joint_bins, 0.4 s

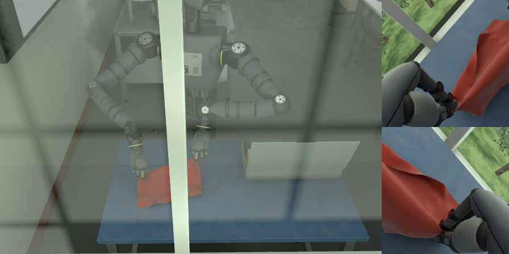R joints 59 36 -82 95 44 -49 35, 558 -84 67, -1 -1 -100, 84 55 -1, 0, tips 12 40 125, 20 49 125, 3 50 125, -10 43 56, -22 42 51. L joints 69 46 -93 126 30 -80 87, 462 129 136, 0 0 -100, -100 1 0, 0, tips 12 -40 124, 23 -45 124, 7 -50 126, -10 -43 56, -22 -42 51. Torso joints 761. Base. Camera 1681 477 1272, -76 -23 -60, -28 96 -2

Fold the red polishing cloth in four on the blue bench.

142 127 139 136 136 105 139 0 128 128 128 128 128 128 128 128 128 128 128 128 128 128 128 147 132 144 127 158 119 117 0 128 128 128 128 128 128 128 128 128 128 128 128 128 128 128 128 128 128 128
